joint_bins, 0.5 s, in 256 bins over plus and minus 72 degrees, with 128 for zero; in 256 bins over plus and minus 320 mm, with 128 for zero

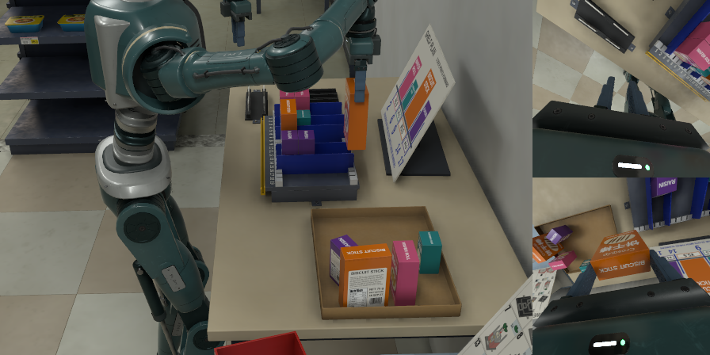R joints 114 51 -98 101 -74 98 65, 450 -242 1175, 0 -1 -100, 25 97 -1, 89. L joints 90 84 -78 131 98 -99 54, 315 330 1102, 0 0 -100, 12 -99 0, 24. Torso joints 480. Base. Camera -88 -1566 1797, 21 83 -51, 97 -26 -3

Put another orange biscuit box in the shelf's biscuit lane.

130 93 134 124 138 124 159 198 128 128 128 128 128 128 128 56 128 128 128 128
